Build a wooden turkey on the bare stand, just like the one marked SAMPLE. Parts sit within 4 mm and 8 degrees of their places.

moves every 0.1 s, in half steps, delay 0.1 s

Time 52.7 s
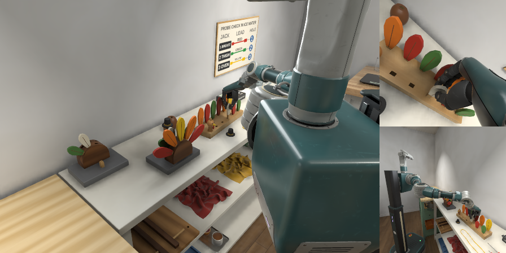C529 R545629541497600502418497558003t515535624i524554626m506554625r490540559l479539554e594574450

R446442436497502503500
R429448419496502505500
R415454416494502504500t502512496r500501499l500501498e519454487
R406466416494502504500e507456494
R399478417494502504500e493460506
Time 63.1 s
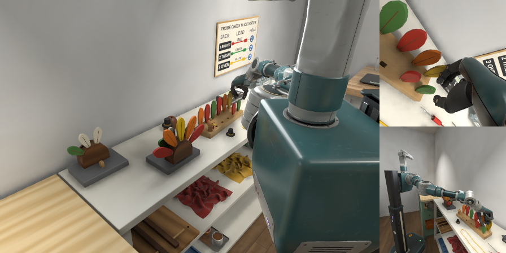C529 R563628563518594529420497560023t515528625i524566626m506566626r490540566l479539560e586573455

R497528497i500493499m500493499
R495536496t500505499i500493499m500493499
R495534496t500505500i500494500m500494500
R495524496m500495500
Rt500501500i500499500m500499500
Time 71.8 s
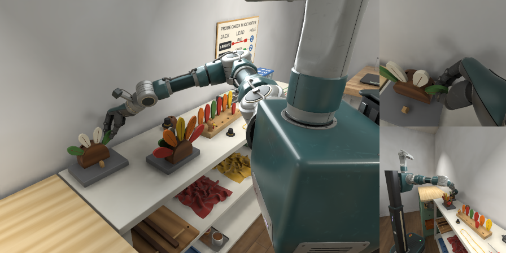C529 R425627466466589468430499571006t514535624i524556626m506556626r490543556l478542550e539563468

Rt500498500i500503500m500503500
Rt500494500i500508500m500507500r500499502l500499501
Rt501492500i500510500m500510500r500498504l500499503
Rt501495500r500499503l501498506
Rt501497500r500499506l501499504
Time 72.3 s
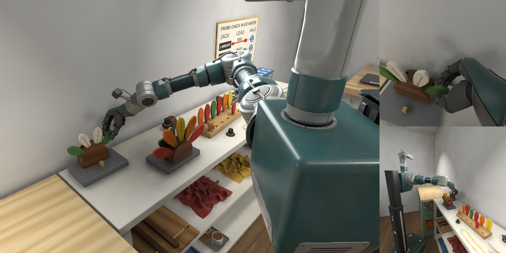C529 R425627466466589468430499571022t515528624i523565626m506565626r490541559l478541553e539563468

hold
Rr500500504l500500502
Rr500500502
R503498499r500500502
R506494501l500500502
R516484509
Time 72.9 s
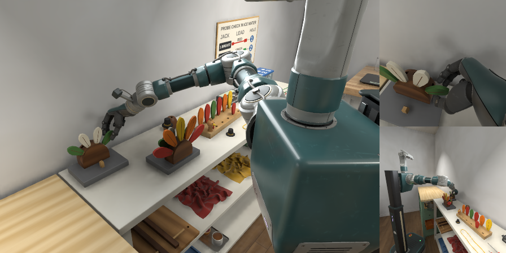C529 R425627466466589468430499571026t515526624i524567626m506568626r490541565l478540557e539563468

R526474520r500500501
R546468534501500498500l501499501
R566470548503498499500
R590478558503496499500
R605486565505496498500
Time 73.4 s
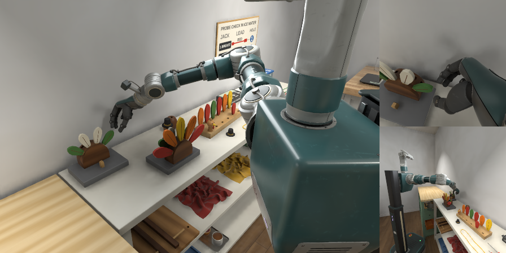C529 R436621475467589469429499571026t515526624i524567626m506568626r490541566l479539560e552555467

R609490569505496498500e579462481
R609492569505496498500e575478479
R609490569504496500500e576496477
R610490567505496498500e577512476
R610492567505494498500
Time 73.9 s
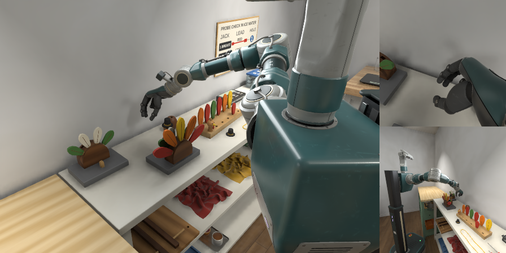C529 R464619493469591471427497568026t515526624i524567626m506568626r490541566l479539560e573550461

R608492567505494498500
R607492568505494498500
R609492569505494498500
R609492569505494498500
R607490568508496497500
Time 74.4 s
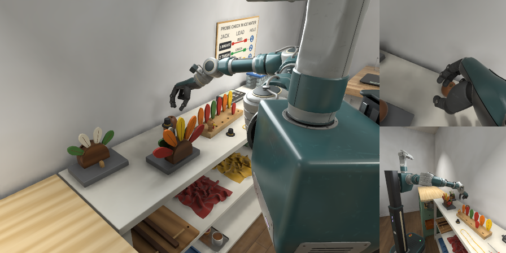C529 R493617512471592474424495564026t515526624i524567626m506568626r490541566l479539560e587560455

R606492568506496496500
R602494566505496498500
R584506556505496498500
R561516539
R531520519
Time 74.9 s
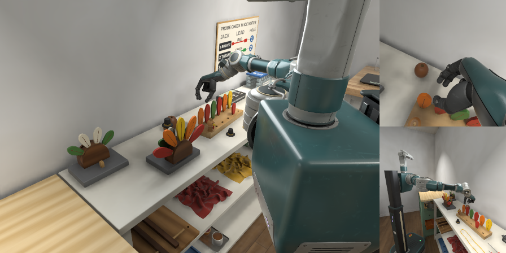C529 R517616527473594477422493562026t515526624i524567626m506568626r490541566l479539560e590566453

R511516505
R501510498
hold
hold
R496498498
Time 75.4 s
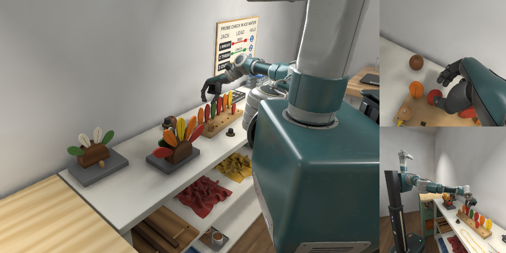C529 R521620530474594477421493561026t515526624i524567626m506568626r490541566l479539560e589568453

hold
R497500497t500503500i500495499m500495499
R499508497t500505500i500493499m500494499
R499518497i500494500m500494500
R497532497t500504500i500496500m500495500
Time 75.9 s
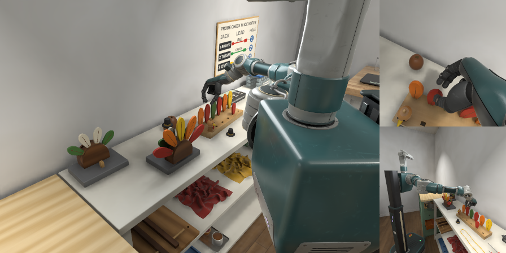C529 R521622530474594477421493561016t515530624i524561625m506562625r490541566l479539560e589569454

R497542497502500501500t500504500i500496500m500495500
R495538496t500504500i500495500m500495500
R497530497t500504500i500495500m500495500
R497516497t500504500i500495500m500495500
Rt500501500i500494500m500495500
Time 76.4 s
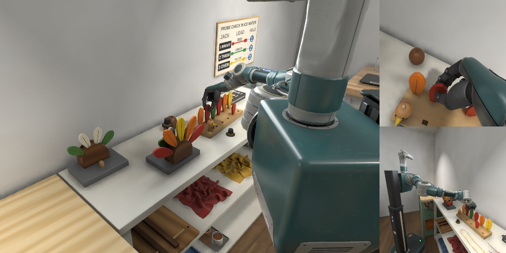C529 R521630530473594478421492561006t515535625i524555626m506555626r490541566l479539559e588574454

Rt500503499i500498499m500499499
Rt500508497i499497498m500498498r500500498l500500499
Rt501514495i498497497m500497497r500500497l501500497
Rm500495497
R499494497t501511497i499494498m499494497r500500497l501501497
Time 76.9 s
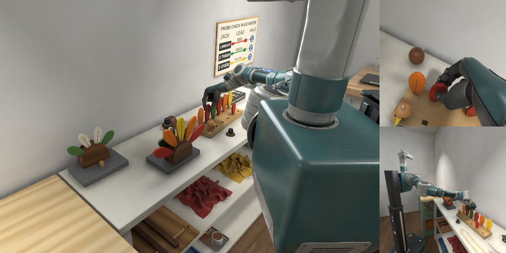C529 R521630530474594478421492561004t515537624i523555625m507555625r490541563l479539557e588574454

R497484497t501508498m499495498r500500497
R497466497t501506499i499495499l500500498
R493448497t501507498m500496499r500500497l500500498
R484426502503500497500l500500498e491458509
R470412504507500494500t501508497r500501497l500501498
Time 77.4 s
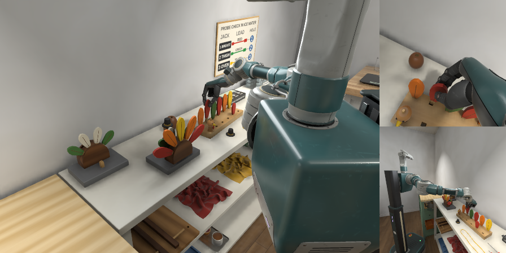C529 R520620531474594479421492561004t515536624i523555626m506555626r490540559l479540554e589568454

R449408497511500490500
R434414481515502487500
R420438453519502482500r500501499l500501499
R412460427522504481500
R404474412524504480500
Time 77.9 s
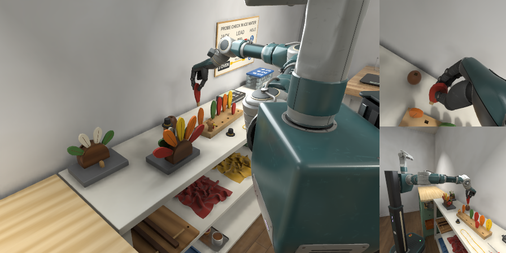C529 R504602524487599493421494562004t515536624i523555626m506555626r490542557l478541552e587550453

R400478406524504480500t501510497i499495498m500496497r499501499
R400482406524502480500t501511497m500495497e443412505
R400482406524502480500i499494498e433434511
R400482406524504480500m499495498e422462522
R402484407522504479500e414492529
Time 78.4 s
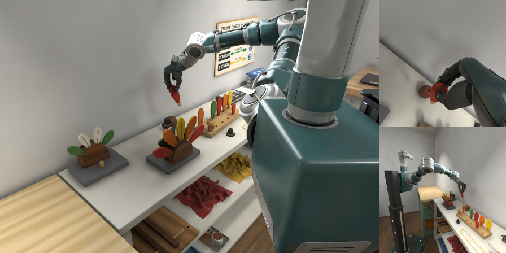C529 R479597501506599515422495562004t515536624i524555626m507555625r489543556l478541551e572529454

R402482407524504480500e404516538
R406482411524504480500
R419486426518504484500
R434490442514502489500
R444492448510500492500e416594530
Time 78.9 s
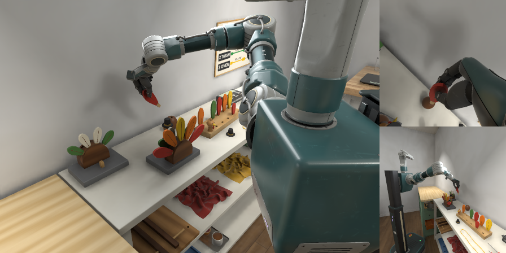C529 R458593483521593531423496564004t515536624i524555626m506555625r489543556l478541551e552535462

R450492455510500493500t501508497i499496498m500496498e417646528
R465496471506502496500e421684515
R476500480503502497500t501509497i499495498e424668494
R477496479503502497500t501511497m500495498e428620480
R471492472506500496500i499494498e432580476
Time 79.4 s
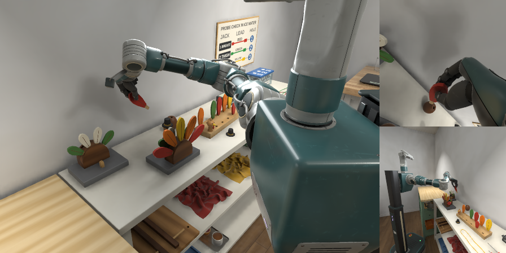C529 R448593475525590536423496564004t515536624i524555625m506555625r489543556l478541551e532571467

R471496472e437556474
R470498473504500495500e446538478
R461498469506500496500t501507498i499496499m499496498
R442498454507500494500e417516465
R425498438508500493500e409488463
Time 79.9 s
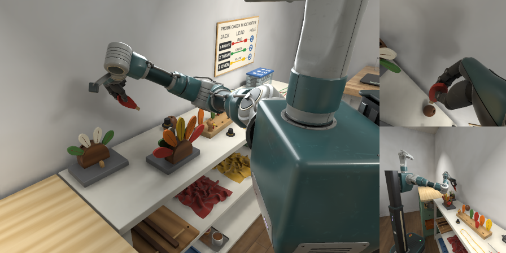C529 R437592467529587540423496564004t515536624i524555626m506555625r489543556l478541551e510587458

R415498431510500493500e412456467
R416498429510500493500e417444465
R416500429508500493500t501509497i499495498e410450451
R408498423510500492500t501510497i499494498m500495498e403462432
R400498420510500492500t501511497e399474413
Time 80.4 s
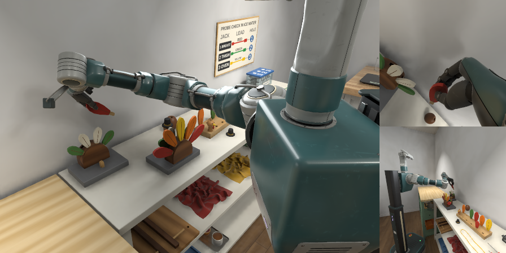C529 R414592449536581547424497565004t515536624i524555626m506555625r489543556l478541551e486575446

R397498416510500492500e398478395
R400502420510502492500
R405510424512500492500i498494497
R421532438510500493500
R445566462506500496500
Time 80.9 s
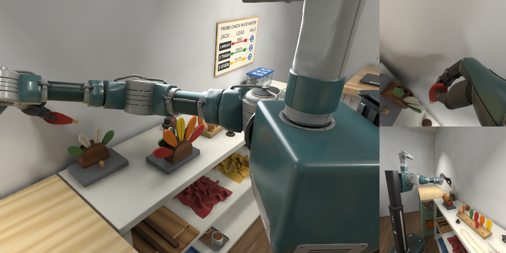C529 R388594430543573553424497565004t515536624i523555625m507555626r489543556l478541551e464570416

R465598484
R481620498502498501500
R491620505
R500600509
R508568510500500500500
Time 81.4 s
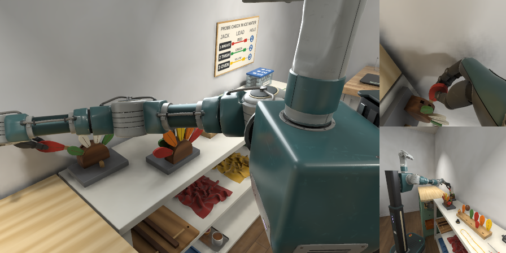C529 R383620430544571555424496565004t515536624i523555625m506555626r489543556l478541551e462581406

R513536510t501509497i499495498
R512514508t501507498i500496499m499496498
hold
hold
hold
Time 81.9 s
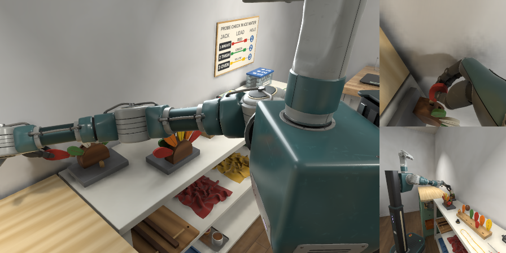C529 R384625432544571555424496565004t516536624i524555625m506555625r489543556l478541551e463584408

R505500502501500494500
R508502506499498487500
R508502506499498488500
hold
hold
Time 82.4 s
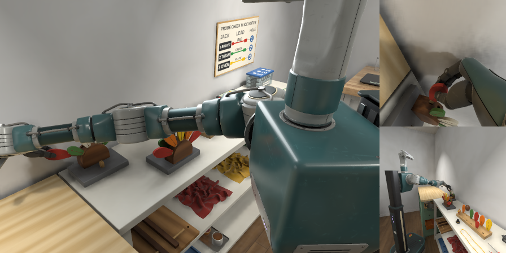C529 R385626433548568555424502564004t516536624i524555625m506555625r489543556l478541551e462583406

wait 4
R505498498
R508500501
R511502505
R512502508
R511502505
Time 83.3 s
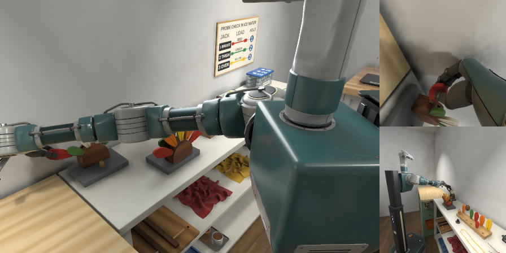C529 R386626434548568555424502564004t516536624i524555625m506555625r489543556l478541551e463584408

R511504505
R511504505
R510504507
R511502505
R511502505e502494510
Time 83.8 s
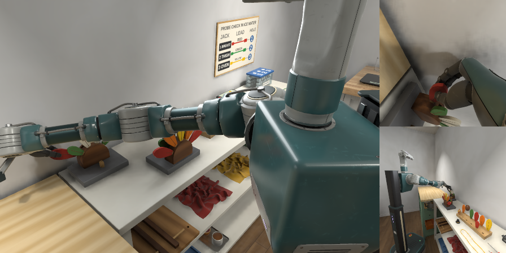C529 R388628436548568555424502564004t516536624i524555626m506555625r489543556l478541551e465586412

R511502505e503496508
R510502507
hold
hold
Rt500507498m500497499
Rt500502499i500499499m500499499
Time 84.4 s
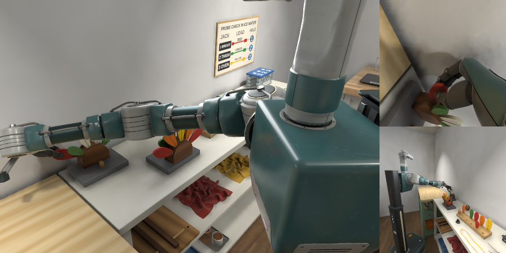C529 R389628437548568555423502564004t516536624i524555625m506555625r489543556l478541551e466585414

Rt500499500i500501500m500501500
Rt500499500i500502500m500501500
R504500500t500498500i500502500m500502500
Rt500498500i500503500m500503500
R503498497t500495500i500507500m500507500r500499501l500499501
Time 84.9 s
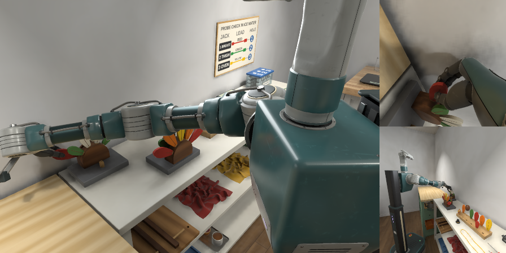C529 R389629437548568555424502565007t516534625i524557625m506556625r489543556l478541551e466585414

Rt500492500i500510500m500510500r500499504l500499504
Rt500494500l500499503
Rr500499507l501498503
Rl501498503
Ri499500500r500499505l501499503
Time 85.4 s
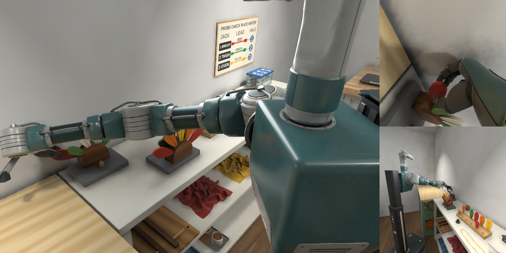C529 R389629437548568555424502564026t515526624i524567625m506567625r490541563l478539555e466585414

Rr500500502
R500496496l501500502
R495494491
R487486481l500500501
R480478471
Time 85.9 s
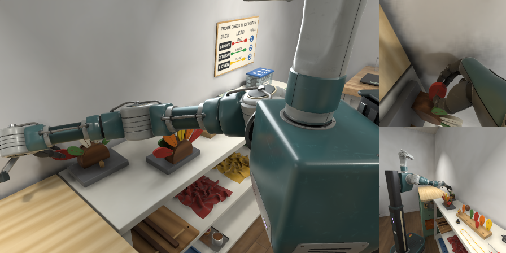C529 R388628436548568555424502565026t515526624i523567625m506567625r490541566l479538559e465585411

R487464475499500502500
R504452486496500505500
R531438514492498507500
R558432537490498508500
R581434554487500509500
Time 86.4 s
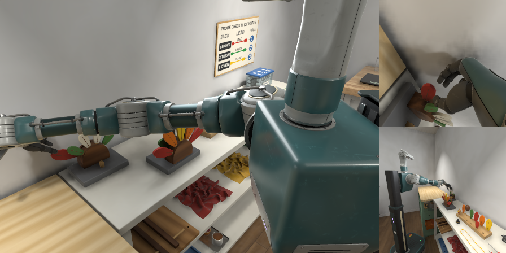C529 R387619433546571553423502564026t515526624i523567625m506567625r490541566l478538559e465581414

R594442560484500510500
R606460568483500512500e595496620
R611476574483500514500e610494616
R614488578481500513500e623490606
R616492579481500513500
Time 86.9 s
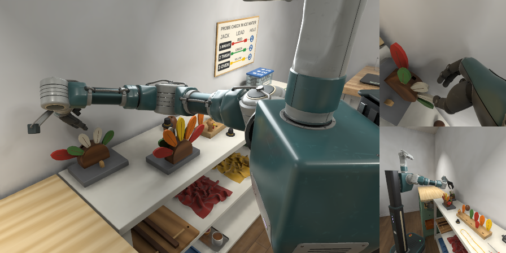C529 R413607451536583542422502563026t515526624i523567625m506567625r490541566l478538559e494580451

R617492577481500513500
R615492576480500515500
R615494576480500515500
R615498576480500515500
R613504575481498513500
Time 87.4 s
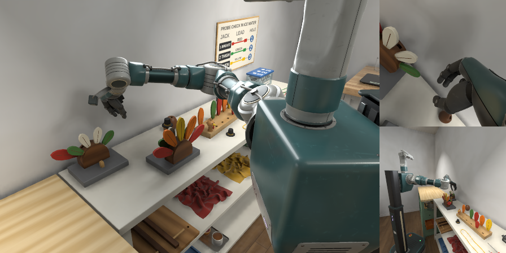C529 R439607469525592529421502562026t515526624i523567625m506567625r490541566l478538559e526570466

R613510575481498513500e653388488
R613516575480500515500
R612520577479500517500
R612522577482500516500
R612520577482500516500
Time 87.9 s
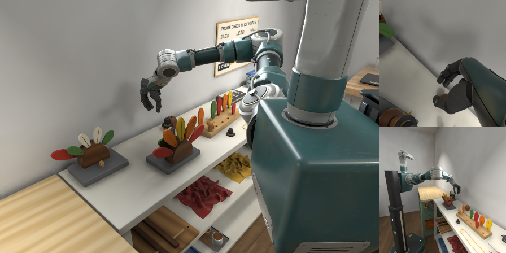C529 R471611491511599511421502561026t515526624i523567625m506567625r490541566l478538559e568541460

R610518576482498516500e579494466
R609516578482498516500e571522473
R609510578483498514500e567548478
R610504576483498514500e558566483
R595506563483498512500e542574490
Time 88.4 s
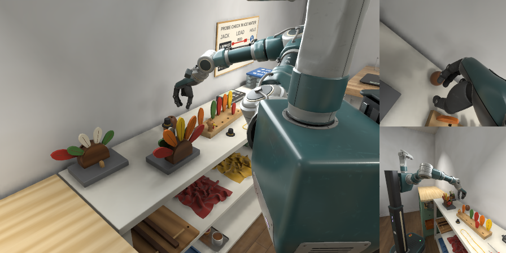C529 R496615509498600496420501560026t515526624i523567625m506567625r490541566l478538559e584543454

R574514549487498509500e524566496
R544520529493498506500e505546504
R518520513497500503500
R502512501
hold
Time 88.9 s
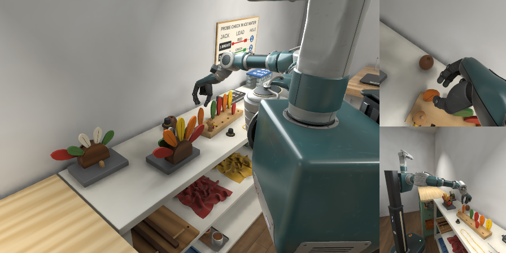C529 R513619520490598486419500559026t515526624i523567625m506567625r490541566l478538559e591557452

hold
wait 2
R497500497
R495500498
hold
hold
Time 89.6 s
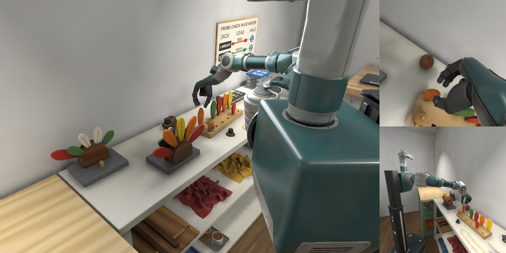C529 R513619520490599486419500559026t515526624i523567625m506567625r490541566l478538559e591556452

hold
R499506497t500504500i500497500m500496500
R497516497t500505500i500495500m500495500
R497532497t500505500m500495500
R499542497t500505500i500495500m500495500
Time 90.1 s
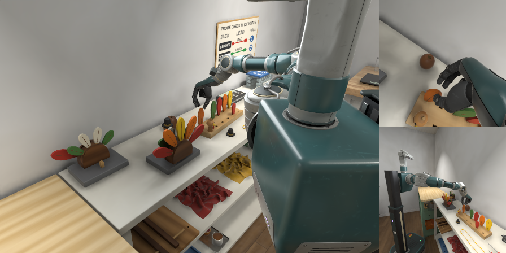C529 R512623520490599486419501559017t516530625i523563625m506562625r490541566l478538559e590558452

R499542497t499505500i500495500m500495500
R499534497t499505500i500495500m500495500
R499520497t500505500i500495500m500495500
Rt500505500i500495500m500495500
Rt500500499i500494500m500499500
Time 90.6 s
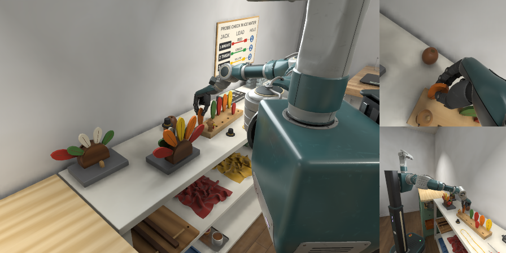C529 R513630520490599486419500559005t515536625i524557626m506556626r490541566l478538559e590561453

Rt500505498i500498499m500498499
Rt501510496i499498498m500497497r500500498l501501499
Rt502515496i499498498m500495497r500500497l501501497
R499494497t502513496i499496498
R497488497t501511497i499494498r500500497l501500497
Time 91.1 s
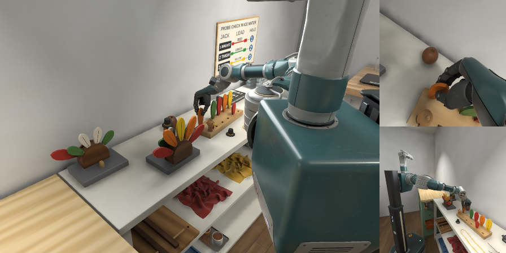C529 R513630520490599486419500559004t515538624i524557625m506556625r490541563l479539557e590561453

R497474497r500500497
R492460494503500499500l500500498
R472456485503500497500m500494497r500500497l500500498
R446460473506500496500
R415466459508502493500r500501497l500501498
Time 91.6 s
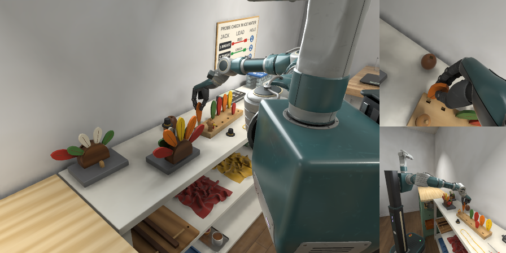C529 R507621518492599488419500559004t515537624i524556625m507556625r490540559l479539553e589555453

R397468447510502492500
R388464436510502492500
R392460433510502492500i499495498r500501498l500501499
R395456432510504493500
R395456431510504493500
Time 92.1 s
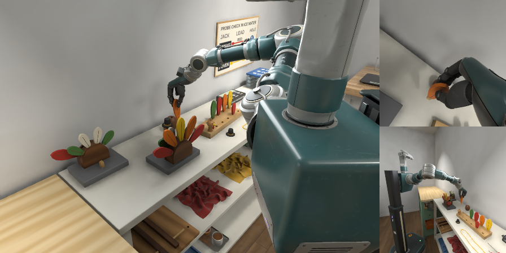C529 R481612503499600498421501561004t515537624i524556625m507556625r490542556l478541551e574540458

R395456431510502493500e432512529
R395456431510502493500e422532533
R397456431510502493500e413546533
R397456431510502492500
R398454430512502492500
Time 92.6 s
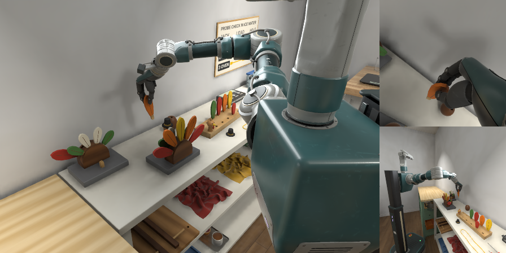C529 R457602488505600506422501563004t515537624i524556625m507556625r490542556l478541551e559545464

R401456427512504492500
R402456425510504492500
R402456425511502490500
R403454423511502490500e333576453
R404456421513502491500e344536438
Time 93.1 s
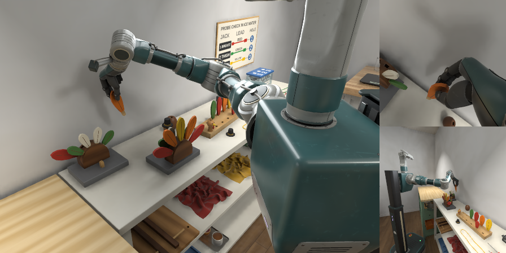C529 R430591470513598515424501564004t515537624i524556625m507556625r490542556l478541551e523571465

R408468423515502491500e363508434
R413492425513502491500
R421526431512502492500t502511496r500501500l500501500
R426558436510502493500
R429578439509500495500
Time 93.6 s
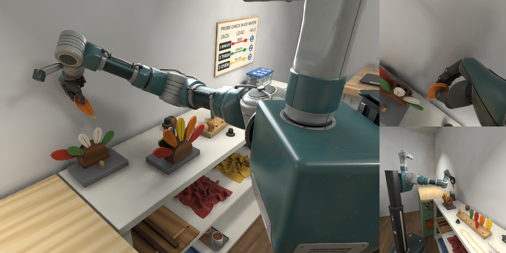C529 R407589452522594525425500566003t515537624i524556625m507556625r490542556l478542551e490576449

R432582441508500497500
R449576453505500498500
R468562468505500498500
R490540489
R501520498
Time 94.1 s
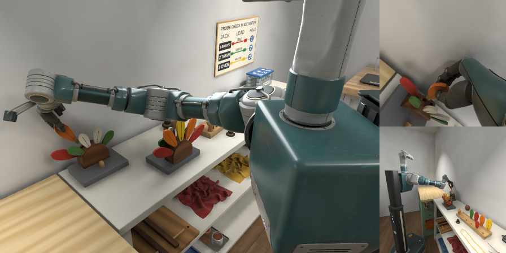C529 R393609441525592530425499566003t516537624i524556625m507556625r490543556l478542551e478583435

R505506502
hold
hold
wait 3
R505496498500502500500
R507496499
